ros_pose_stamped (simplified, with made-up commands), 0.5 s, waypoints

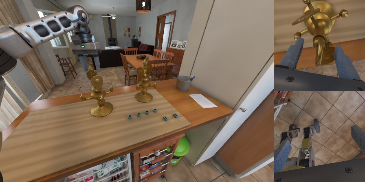R 340 -300 217, 0 0 -100, 0 -100 0, 110. L 470 404 284, 0 0 -100, -28 96 0, 56. Base. Head 20 31. Camera 124 31 429, 80 30 -52, 35 -94 0
right_pose: {position: {x: 0.3400, y: -0.3004, z: 0.2171}, orientation: {x: -1.000, y: 0.000, z: 0.000, w: 0.000}}
right_gripper: {position: 0.1100}
left_pose: {position: {x: 0.4696, y: 0.4036, z: 0.2842}, orientation: {x: -0.140, y: 0.990, z: 0.001, w: 0.001}}
left_gripper: {position: 0.0560}
base: {forward: 0.0000, left: 0.0000, turn_left: 0.000}
head: {pan: 0.357, tilt: 0.546}

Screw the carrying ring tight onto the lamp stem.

right_pose: {position: {x: 0.3397, y: -0.3006, z: 0.2173}, orientation: {x: -1.000, y: 0.000, z: 0.000, w: 0.000}}
left_pose: {position: {x: 0.4331, y: 0.4402, z: 0.2910}, orientation: {x: -0.215, y: 0.977, z: -0.001, w: 0.000}}
